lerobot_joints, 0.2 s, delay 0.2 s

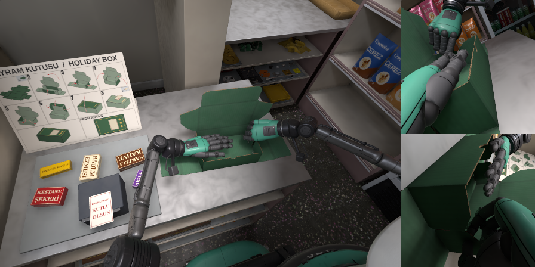R joints 33 52 -46 102 73 -35 -74, 530 -155 42, 62 1 -79, 4 100 5, 0, tips 17 37 106, 20 50 107, 6 45 63, -10 43 56, -22 42 51. L joints 38 21 -38 64 101 -72 -75, 479 26 6, -17 -46 -87, -11 89 -44, 29, tips 54 -104 74, 27 -144 97, 4 -153 102, -18 -145 98, -40 -123 85. Torso joints 283. Base. Camera 148 205 696, 54 -21 -81, -29 -95 5
{"right_j1.pos": 32.5, "right_j2.pos": 52.0, "right_j3.pos": -46.4, "right_j4.pos": 101.7, "right_j5.pos": 73.4, "right_j6.pos": -35.0, "right_j7.pos": -73.5, "right_grip.pos": 0, "right_thumb_x.pos": 17.4, "right_thumb_y.pos": 37.1, "right_thumb_z.pos": 105.7, "right_index_x.pos": 20.1, "right_index_y.pos": 50.3, "right_index_z.pos": 107.3, "right_middle_x.pos": 6.4, "right_middle_y.pos": 45.0, "right_middle_z.pos": 63.1, "right_ring_x.pos": -10.0, "right_ring_y.pos": 43.1, "right_ring_z.pos": 55.8, "right_little_x.pos": -21.9, "right_little_y.pos": 41.9, "right_little_z.pos": 50.5, "left_j1.pos": 38.4, "left_j2.pos": 21.1, "left_j3.pos": -37.7, "left_j4.pos": 64.5, "left_j5.pos": 100.5, "left_j6.pos": -72.0, "left_j7.pos": -75.2, "left_grip.pos": 30, "left_thumb_x.pos": 54.4, "left_thumb_y.pos": -104.5, "left_thumb_z.pos": 74.1, "left_index_x.pos": 27.0, "left_index_y.pos": -143.6, "left_index_z.pos": 96.6, "left_middle_x.pos": 4.0, "left_middle_y.pos": -153.1, "left_middle_z.pos": 102.4, "left_ring_x.pos": -17.6, "left_ring_y.pos": -145.1, "left_ring_z.pos": 97.6, "left_little_x.pos": -40.3, "left_little_y.pos": -123.2, "left_little_z.pos": 85.1, "t1.pos": 283.3, "forward.pos": 0.0, "left.pos": 0.0, "turn_left.pos": 0.0}

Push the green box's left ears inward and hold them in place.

{"right_j1.pos": 32.7, "right_j2.pos": 51.5, "right_j3.pos": -46.6, "right_j4.pos": 101.0, "right_j5.pos": 73.7, "right_j6.pos": -35.2, "right_j7.pos": -74.1, "right_grip.pos": 4, "right_thumb_x.pos": 17.8, "right_thumb_y.pos": 29.7, "right_thumb_z.pos": 106.7, "right_index_x.pos": 18.6, "right_index_y.pos": 58.8, "right_index_z.pos": 107.3, "right_middle_x.pos": 6.4, "right_middle_y.pos": 44.6, "right_middle_z.pos": 65.0, "right_ring_x.pos": -10.3, "right_ring_y.pos": 42.5, "right_ring_z.pos": 56.1, "right_little_x.pos": -21.4, "right_little_y.pos": 41.5, "right_little_z.pos": 50.9, "left_j1.pos": 38.0, "left_j2.pos": 19.7, "left_j3.pos": -37.4, "left_j4.pos": 60.3, "left_j5.pos": 101.5, "left_j6.pos": -72.6, "left_j7.pos": -78.5, "left_grip.pos": 31, "left_thumb_x.pos": 57.8, "left_thumb_y.pos": -103.2, "left_thumb_z.pos": 74.5, "left_index_x.pos": 27.2, "left_index_y.pos": -143.2, "left_index_z.pos": 96.9, "left_middle_x.pos": 4.0, "left_middle_y.pos": -153.2, "left_middle_z.pos": 102.3, "left_ring_x.pos": -17.4, "left_ring_y.pos": -144.5, "left_ring_z.pos": 97.1, "left_little_x.pos": -40.6, "left_little_y.pos": -124.5, "left_little_z.pos": 84.1, "t1.pos": 282.4, "forward.pos": -0.1, "left.pos": 0.0, "turn_left.pos": 0.0}
